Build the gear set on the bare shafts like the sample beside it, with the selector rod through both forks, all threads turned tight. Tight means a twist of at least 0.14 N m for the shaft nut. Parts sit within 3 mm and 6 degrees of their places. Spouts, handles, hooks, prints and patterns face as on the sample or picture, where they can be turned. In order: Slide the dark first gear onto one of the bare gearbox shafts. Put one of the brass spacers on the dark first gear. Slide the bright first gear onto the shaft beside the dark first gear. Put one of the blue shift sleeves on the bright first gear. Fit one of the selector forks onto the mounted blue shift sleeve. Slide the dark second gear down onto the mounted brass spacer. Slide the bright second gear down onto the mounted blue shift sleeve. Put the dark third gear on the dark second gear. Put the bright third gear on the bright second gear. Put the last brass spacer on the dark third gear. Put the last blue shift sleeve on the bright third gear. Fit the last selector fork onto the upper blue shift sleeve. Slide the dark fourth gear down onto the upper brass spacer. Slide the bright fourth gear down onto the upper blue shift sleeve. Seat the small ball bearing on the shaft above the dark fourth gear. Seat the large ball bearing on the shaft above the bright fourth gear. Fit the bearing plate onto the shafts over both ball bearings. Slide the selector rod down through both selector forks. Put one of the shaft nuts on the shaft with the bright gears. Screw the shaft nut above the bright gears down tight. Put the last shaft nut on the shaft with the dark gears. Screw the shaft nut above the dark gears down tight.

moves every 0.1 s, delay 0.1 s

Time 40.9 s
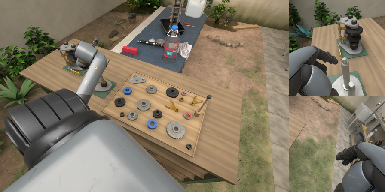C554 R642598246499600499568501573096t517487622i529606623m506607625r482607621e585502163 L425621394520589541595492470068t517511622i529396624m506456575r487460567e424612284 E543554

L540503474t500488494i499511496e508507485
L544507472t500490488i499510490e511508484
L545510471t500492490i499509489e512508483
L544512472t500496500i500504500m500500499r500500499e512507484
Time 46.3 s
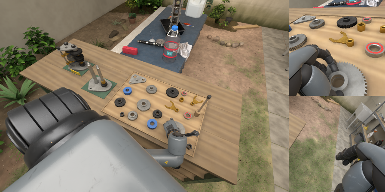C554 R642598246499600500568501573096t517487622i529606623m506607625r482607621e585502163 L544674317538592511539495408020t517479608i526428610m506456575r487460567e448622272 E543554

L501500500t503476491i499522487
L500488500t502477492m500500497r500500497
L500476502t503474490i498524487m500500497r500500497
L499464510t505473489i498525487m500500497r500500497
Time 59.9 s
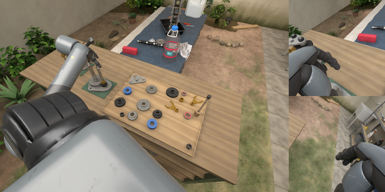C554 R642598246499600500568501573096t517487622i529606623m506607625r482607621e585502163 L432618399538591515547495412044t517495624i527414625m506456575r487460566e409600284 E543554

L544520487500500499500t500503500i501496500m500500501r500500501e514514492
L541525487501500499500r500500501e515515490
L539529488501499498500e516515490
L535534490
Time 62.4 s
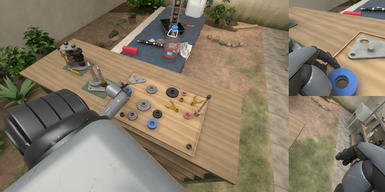C554 R642598246499600500568501573096t517487622i529606623m506607625r482607621e585502163 L467674388541589519550495414047t517497624i527410625m506456575r487460567e433618272 E543554

hold
Lt500496500i500505500
Lt500490500i499510500
Lt500490500i499511500
Lt500491500i499510500
Lt500502500i500501500
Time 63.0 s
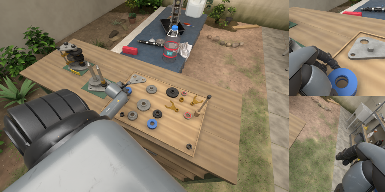C554 R642598246499600500568501573096t517487622i529606623m506607625r482607621e585502163 L467674388541589519550495414037t517491624i527418625m506456575r487460567e433618272 E543554

Lt500493500i499509499m500500498r500500498
Lt501482498i498519497m500500497r500500497
Lt502474496i498525495
L500494500t502474496m500500497r500500497
L499484500t503472495i498527493m500500497r500500497
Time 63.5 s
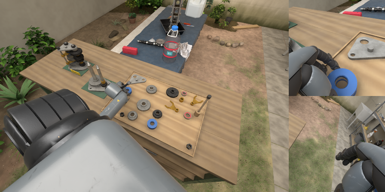C554 R642598246499600500568501573096t517487622i529606623m506607625r482607621e585502163 L467673388541589518550494414034t515489624i527421625m506456572r487460564e433618272 E543554

L499470503500501500500m500500497r500500497
L497460503500503500500t506473496m500500497r500500497e481491506
L495453506500505499500m500500497r500500497e475487511
L491450510500507499500
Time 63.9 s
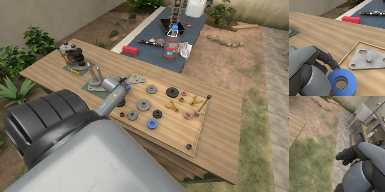C554 R642598246499600499568501573096t517487622i529606623m506607625r482607621e585501163 L466657389542589517547494412033t514489624i526421625m506456568r487460560e426614274 E543554

L486450514500509500500m500500497r500499498
L481453518500509500500
L476458520500509500500
L470460522500509500500t506473495m500499498r500499499
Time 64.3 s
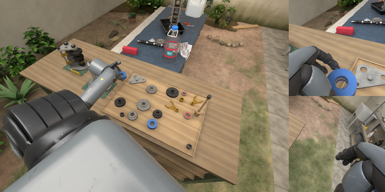C554 R642598245499600499568501573096t517487622i529606623m506607625r482607621e585501163 L460639395544589512536494407034t515489624i526421625m506456565r487459558e418608280 E543554

L466464522500509500500
L462469521500509500500
L458473519500509499500
L455477518500509499500
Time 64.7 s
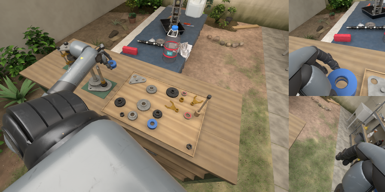C554 R642598245499600500568501573096t517487622i529606623m506607625r482607621e585501163 L442623406545589504520494402034t516489624i526421625m506455564r487458557e407595291 E543554

L453481515500508500500
L450484511500508500500
L451489507500509500500
L451493503500509500500
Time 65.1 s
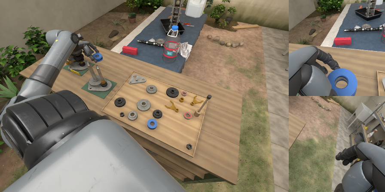C554 R642598245499600500568501573096t517487622i529606623m506607625r482607621e585501163 L423617411546589498509494401034t516489624i526421625m506455564r487458557e404588297 E543554

L459500500500506500500
L473508497501503501500
L486509497501502501500
hold
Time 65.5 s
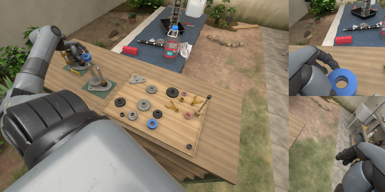C554 R642597245499600499568501573096t517487622i529606623m506607625r482607621e585501163 L408619411545589495500494400034t516489624i526421625m506455564r487458557e404584301 E543554

L500499499
hold
hold
hold
L501506500
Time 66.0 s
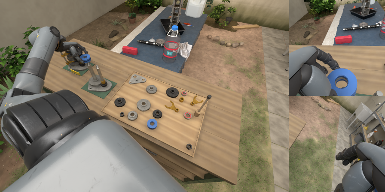C554 R642598245499600499568501573096t517487622i529606623m506607625r482607621e585501163 L407619410545589495500494400034t516489624i526421625m506455564r487458557e404584301 E543554

L502512500
L502515500
L501514499
L500515499t506473496r500499499
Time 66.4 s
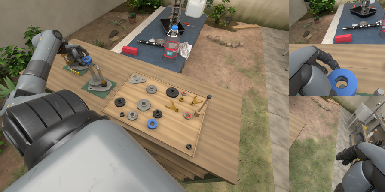C554 R642598245499600499568501573096t517487622i529606623m506607625r482607621e585501163 L408624411545589495500494400034t516489624i526421625m506455564r487458557e405585301 E543554

L500515499
L500522499
L500531499
L500539499
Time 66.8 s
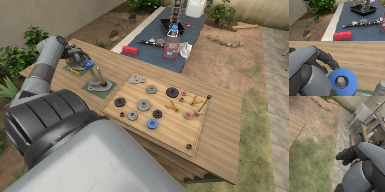C554 R642598246499600500568501573096t517487622i529606623m506607625r482607621e585502163 L408633411545589495500494400034t517489624i526421625m506455564r486457556e407588302 E543554

L501545499
L501545498
L501540498
L501531498
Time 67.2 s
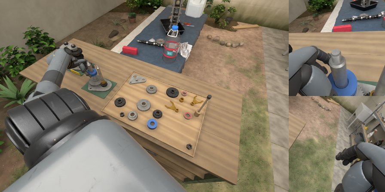C554 R642598245499600499568501573096t517487622i529606623m506607625r482607621e585501163 L408651411546589495500495400034t517489624i526421625m506455564r486457556e412593305 E543554

L501519498
L501512498
L501508498
L501504498
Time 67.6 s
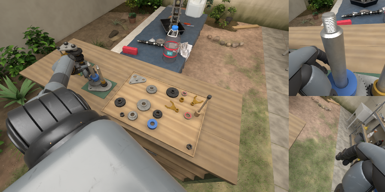C554 R642598245499600499568501573096t517487622i529606623m506607625r482607621e585501163 L408662411545589495500495400034t517488624i527420625m506455564r486457556e417594309 E543554

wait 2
L501501498t503486499i499514498
Lt499500500i500501500
L501500498t500501500i500499500
Lt500502500i500499500
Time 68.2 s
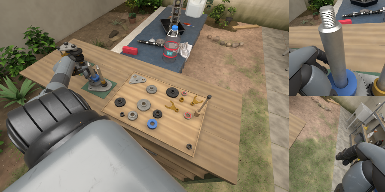C554 R642598246499600500568501573096t517487622i529606623m506607625r482607621e585502163 L408662411545589496500495400035t516489624i527419625m506455564r486457556e417595309 E543554

L500499499t501502500i500499500
L499497499t501503500i500499500
L498488500t501507500i501493500m500501504r500502504
L496477500t500507500i501491500m500501507r500503506
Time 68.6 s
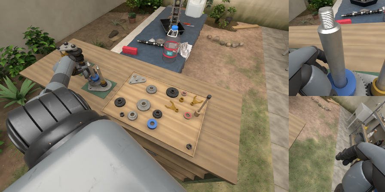C554 R642598245499600499568501573096t517487622i529606623m506607625r482607621e585501163 L408661410545589495500494400040t517492624i527416625m506455564r486457556e416594308 E543554

L494466500t500505500i501493500m500501507r500502507e484490491
L493457500t500501500i500499500m500500506r500501506
L494453500m500500504r500500504
L494452500m500500503r500500503
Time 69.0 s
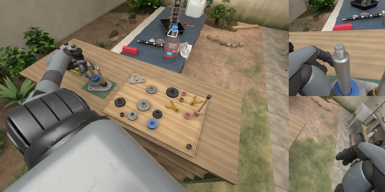C554 R642598246499600500568501573096t517487622i529606623m506607625r482607621e585502163 L406648411545589495500495400049t517498624i528408625m506456572r487460564e411591305 E543554

L494454500
L495457501
L496465501
L497477500
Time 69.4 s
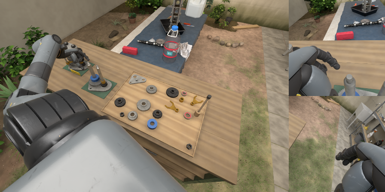C554 R642598246499600500568501573096t517487622i529606623m506607625r482607621e585502163 L403628410545589495500495400048t517497624i528410625m506456574r487460566e405585302 E543554

L498489500
hold
L500500500
hold
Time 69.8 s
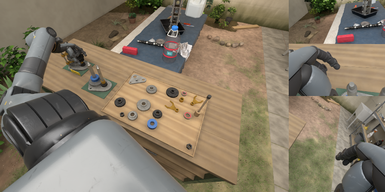C554 R642598246499600500568501573096t517487622i529606623m506607625r482607621e585502163 L403621410545589495500494400048t517497624i528410625m506456574r487460566e404583302 E543554

hold
L500500500t500502500i500498501m500500505
Lt500506500i501492500m500495522
Lt500512499i501487499m500473542
Lt500513498i501487498m500448543
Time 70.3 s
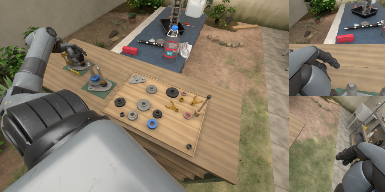C554 R642598246499600500568501573096t517487622i529606623m506607625r482607621e585502163 L402621411545589495500494400060t517504624i528402625m506451598r487460566e404583303 E543554

Lm500444526
Lm500464507
Lm500482500
hold
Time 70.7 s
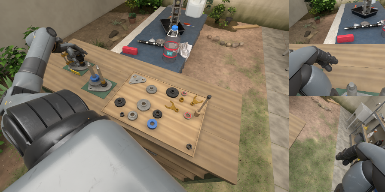C554 R642598246499600500568501573096t517487622i529606623m506607625r482607621e585502163 L402621411545589495500494400096t517512622i529394624m506398624r487460566e404583303 E543554

hold
hold
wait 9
L511497499t500491502i500503501m500503500
L525494498t500486502i499508501m500508500
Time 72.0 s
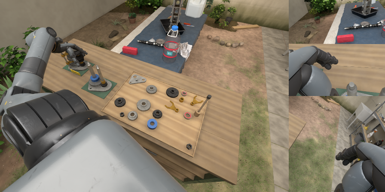C554 R642598246499600500568501573096t517487622i529606623m506607625r482607621e585502163 L403621410545589495500494400096t517512622i529394624m506393625r487460566e404583303 E543554

L538496497t500484501i499512501m500512500
L548501495t500488500i499510500m500512500
L552504494t500490500m500512500e500509488
L553506493500500499500t500488500i499506499m500512500
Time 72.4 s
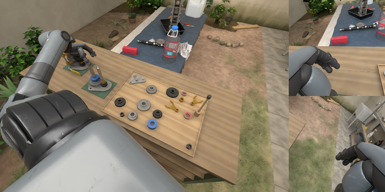C554 R642598246499600499568501573096t517487622i529606623m506607625r482607621e585502163 L421621409545589495500494400070t517495624i528408626m506406625r487460566e404586298 E543554

L552508492t500490500i499509499m500512500
L552508491i499510500m500512500
L553509490i499511500m500510500
L553510490t500498500i500505500m500505500
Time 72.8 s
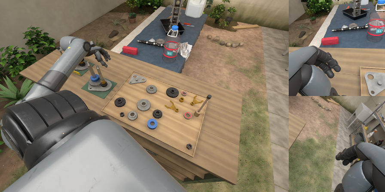C554 R642598246499600499568501573096t517487622i529606623m506607625r482607621e585501163 L448625404545589495500494400046t517484624i527420625m506423625r487460566e406592294 E543554

L552510490500501500500t500498500i500505500m500503500
L552510489500502501500t500497500i500504500
L552511488501503502500t500498500i500502500m500502500
L552511488502504504500t500490498i500506499m500506498r500500498
